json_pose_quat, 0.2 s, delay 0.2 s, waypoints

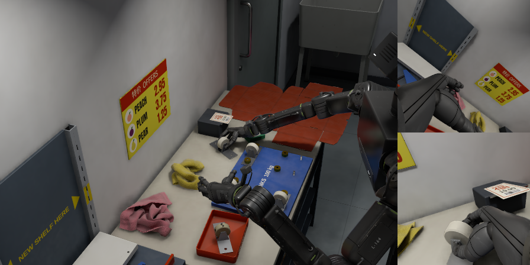R 581 -520 34, 63 52 -58, 64 -77 0, 25, tips 11 19 105, 20 56 106, 5 57 105, -8 34 52, -17 33 47. L 576 124 383, 6 -97 -23, -97 -11 22, 81, tips 13 10 103, 18 -89 104, 3 -89 105, -11 -90 102, -24 -88 86. Base. Camera 523 1166 1249, 8 -82 -56, -100 -7 -4
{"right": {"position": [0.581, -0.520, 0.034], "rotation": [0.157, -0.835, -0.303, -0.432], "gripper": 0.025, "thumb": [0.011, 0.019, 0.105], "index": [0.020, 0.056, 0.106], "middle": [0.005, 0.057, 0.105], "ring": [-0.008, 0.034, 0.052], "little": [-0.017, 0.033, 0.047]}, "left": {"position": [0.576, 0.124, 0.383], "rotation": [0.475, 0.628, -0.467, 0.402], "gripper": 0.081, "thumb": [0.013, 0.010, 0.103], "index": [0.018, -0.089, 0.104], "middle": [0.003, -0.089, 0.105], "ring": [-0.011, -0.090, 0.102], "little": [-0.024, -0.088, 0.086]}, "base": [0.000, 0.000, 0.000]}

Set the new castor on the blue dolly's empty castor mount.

{"right": {"position": [0.581, -0.521, 0.105], "rotation": [0.158, -0.835, -0.303, -0.432], "gripper": 0.010, "thumb": [0.015, 0.043, 0.096], "index": [0.018, 0.043, 0.102], "middle": [0.005, 0.046, 0.100], "ring": [-0.008, 0.034, 0.050], "little": [-0.017, 0.033, 0.045]}, "left": {"rotation": [0.475, 0.628, -0.467, 0.403]}}
